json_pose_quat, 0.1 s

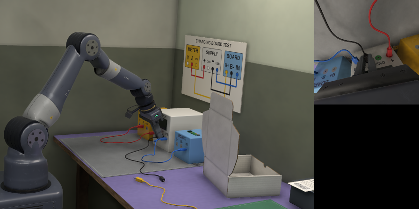R 647 161 866, 43 -1 -90, 1 100 0, 11. Base. Camera -301 -1530 1369, 47 86 -19, 88 -47 6
{"arm": {"position": [0.647, 0.161, 0.866], "rotation": [0.219, 0.006, 0.976, -0.003], "gripper": 0.011}, "base": [0.000, 0.000, 0.000]}

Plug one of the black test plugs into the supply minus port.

{"arm": {"position": [0.645, 0.161, 0.866], "rotation": [0.218, 0.006, 0.976, -0.004], "gripper": 0.000}}
